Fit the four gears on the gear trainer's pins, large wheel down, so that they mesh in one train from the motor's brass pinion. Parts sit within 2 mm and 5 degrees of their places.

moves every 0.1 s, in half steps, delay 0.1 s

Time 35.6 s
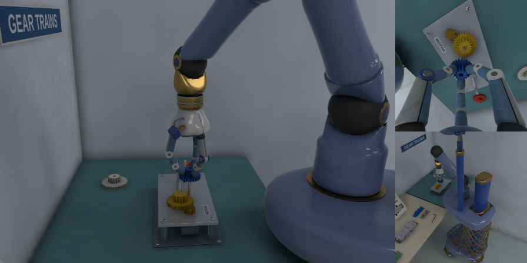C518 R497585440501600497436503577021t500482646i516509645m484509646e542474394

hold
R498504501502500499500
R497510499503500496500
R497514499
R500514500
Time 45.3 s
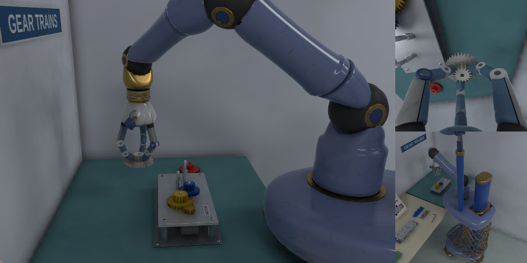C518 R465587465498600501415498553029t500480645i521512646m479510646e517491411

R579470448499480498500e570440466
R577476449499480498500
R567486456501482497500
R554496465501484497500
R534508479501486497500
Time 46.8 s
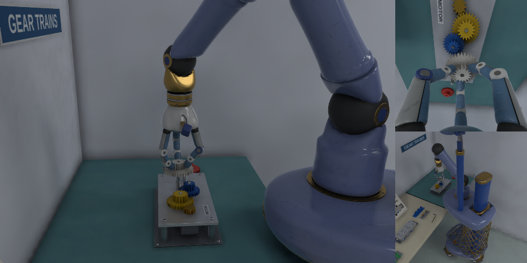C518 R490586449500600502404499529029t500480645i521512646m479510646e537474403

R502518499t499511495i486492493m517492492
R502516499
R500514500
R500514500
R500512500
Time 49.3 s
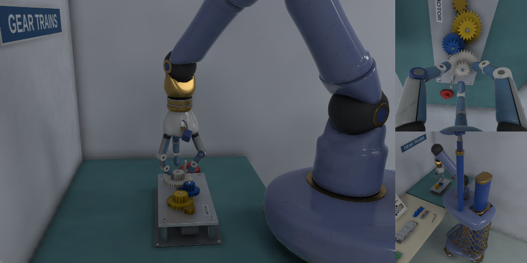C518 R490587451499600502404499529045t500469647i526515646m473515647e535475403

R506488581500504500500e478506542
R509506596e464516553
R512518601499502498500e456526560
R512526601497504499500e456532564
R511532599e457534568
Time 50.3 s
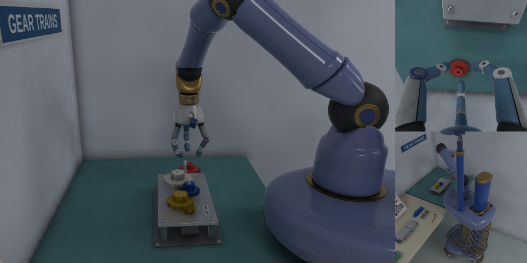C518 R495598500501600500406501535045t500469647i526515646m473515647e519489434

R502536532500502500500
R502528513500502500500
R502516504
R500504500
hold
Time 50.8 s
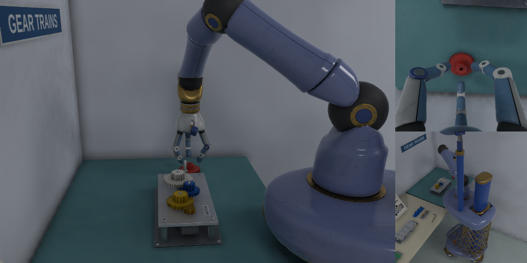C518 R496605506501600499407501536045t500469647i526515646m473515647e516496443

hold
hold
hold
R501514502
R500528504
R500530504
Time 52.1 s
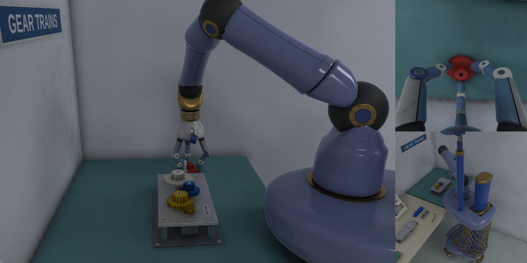C518 R496611507500600500407500536045t500469647i526515646m473515647e514499445

Rt500506500m504498500
Rt500506500i496498500m504498500
Rt500506500i496498500m504498500
Rt500506500i496498500m504498500
Rt500506500i496498500m504498500
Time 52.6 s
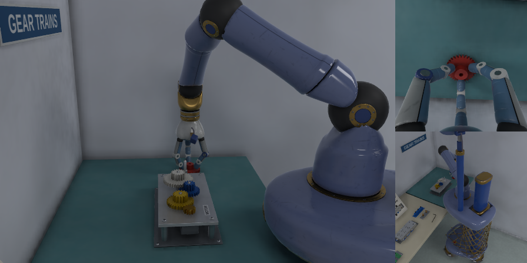C518 R496611507500600500407500536030t500479647i521512646m479512647e514499445

Rt500506500i496498500m504498500
Rt500506500i496498500m504497500
Rt500503498i497498498m504498498
Rt500507496i490494495m510494495
Rt500511494i484491491m516492491
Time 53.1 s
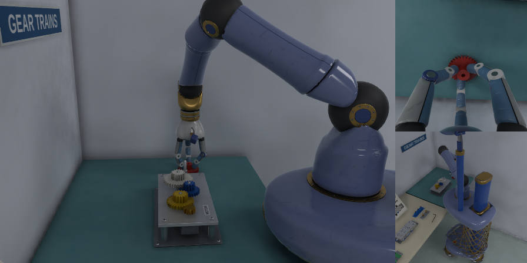C518 R496611507500600500407500536022t500485647i518511647m482510647e514499445

Rt500512494i483491491m517491491
Rt500511494m517492491
hold
Rt500510495m517493491
hold
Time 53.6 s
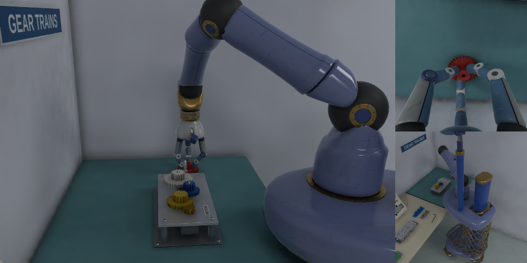C518 R496611507500600500407500536019t500487646i518510646m483509646e514499445

R500492500
R501478497
R500460491
R497442481e513466467
R498438477t500509495i482492491m517494491e513466463
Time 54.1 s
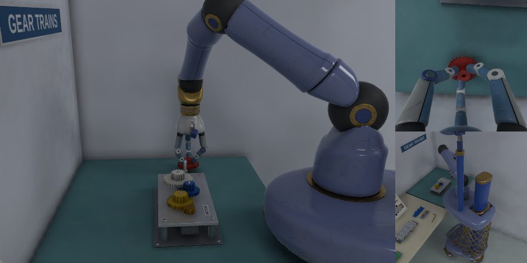C518 R496607506500600500407500536019t500487646i518510646m483509646e515496443

R498450479
R500470487
R500486496
Rt500509496i483493492m518495492
hold
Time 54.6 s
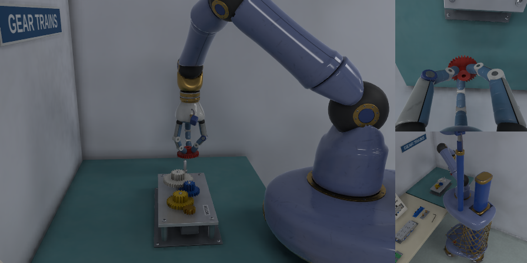C518 R495596502500600500407500536019t500487645i518510646m483509646e518490437

hold
R500490482500504500500i482493491m518494491
R499478462501506502500
R500464440501508502500
R499456425501510502500
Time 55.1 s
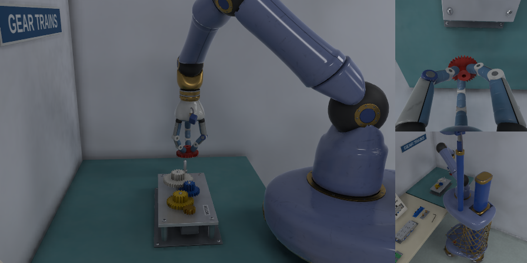C518 R495593496499600500408499539019t500487645i518510646m483510646e520487433

R497454412499510503500e539458430
R498454410498510501500
R498456410498510501500t500508496i481494491
R499462411500510500500
R499474420500510500500
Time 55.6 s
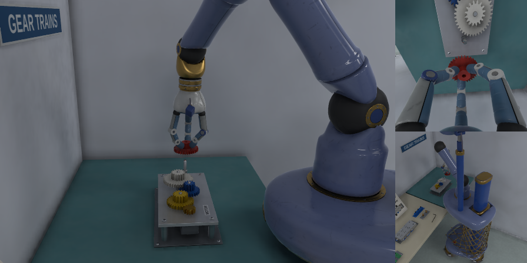C518 R495581473497600501412497547019t500487645i518510646m483510646e532476416

R497488435498508501500
R499506461498508501500
R500516482498508501500e493506486
R500512496e489508492
Rt500507497i481494490m518494491e497502499
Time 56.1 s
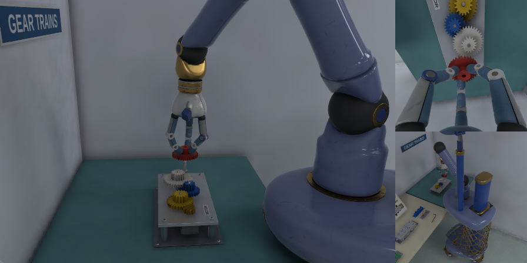C518 R495580461496600501416497554019t500488645i518511646m483510646e538472407

hold
hold
R501506497
R501510497502502499500
R500512500
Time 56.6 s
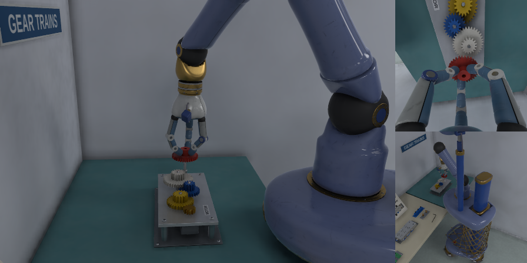C518 R495581461496600500416497554019t500487646i517511646m483510646e538473407

R500514500
R500518500
R501518502
R502518499
R502516499t500506497m519495491
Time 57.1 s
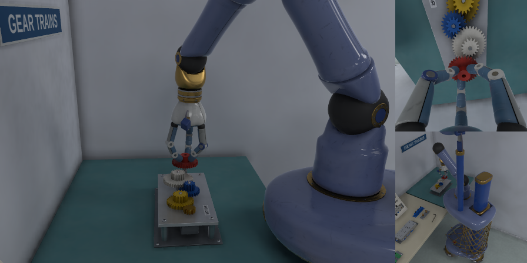C518 R495586461497600501416497554019t500487646i517511646m483510646e535474407

R500514500
R500514500
R500512500
R500508500i480494490
R500504500
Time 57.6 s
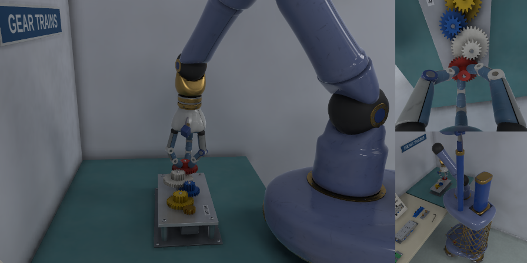C518 R495590461497600501416497554019t500487646i517511646m483510646e533476408

Rt500505498
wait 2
Rt500503499i490497496m510498496
Rt500501500i499500500m501500500
Rt500499500i501500500m499500500
Rt500498500i501501500m499501500
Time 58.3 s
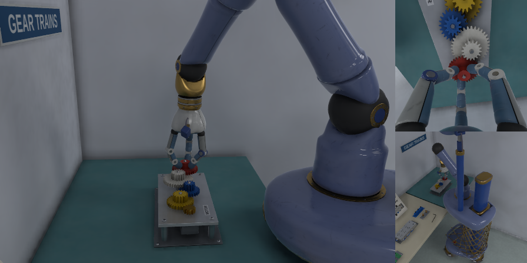C518 R495590461497600501416497554021t500487646i518511646m483510646e533476408

Rt500498499i501501499m499501499
Rt500497500i502501500m498502500
Rt500488500i508504500m492505500
Rt500483500i511506500m489506500
Rt500486500i508505500m492504500
Ri503502500m496502500
hold
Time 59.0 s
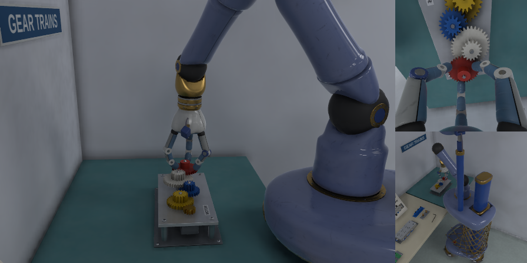C518 R495590461497600501416497554048t500470646i529517646m472516646e533476408

Ri499499500
R500490500
R500472500
R503446496
R509422491e555468484
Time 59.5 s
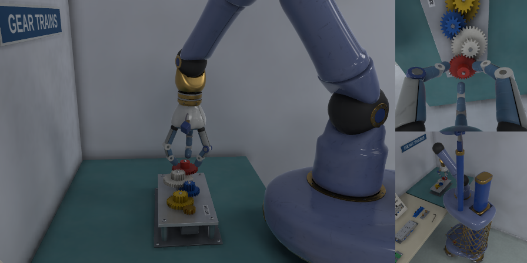C518 R495586461497600501416497554050t500467646i528517646m471517646e534475407

R521410483e574460482
R534410470500500500500e596456487
R542426464e598460492
R541448466e581472496
R529472477
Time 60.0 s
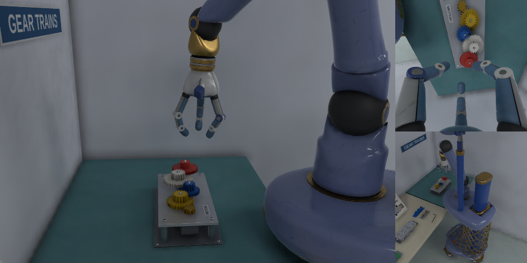C518 R503564454495600502416495554050t500467646i528517646m471517646e556464404

R513490489
hold
hold
hold
hold
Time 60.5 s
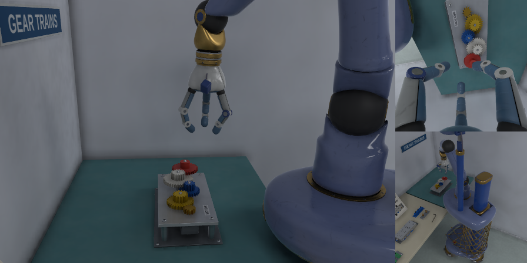C518 R505562452496600502416496555050t500467646i528517646m471517646e563462404

hold
hold
hold
hold
hold
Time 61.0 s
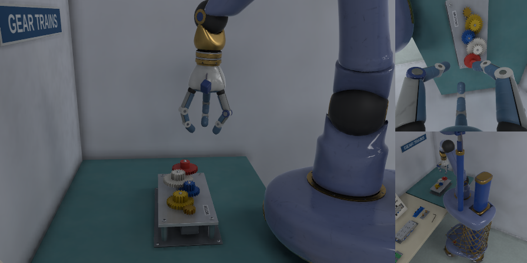C518 R505562452496600502416496555050t500467646i528517646m471517646e563462404

hold
hold
hold
hold
hold
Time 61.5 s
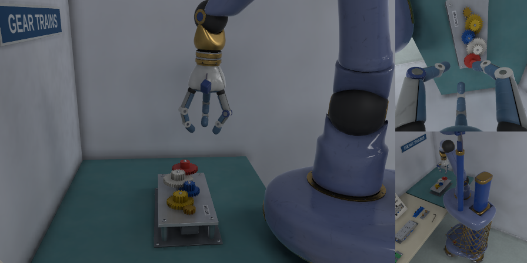C518 R505562452496600502416496555050t500467646i528517646m471517646e563462404

done
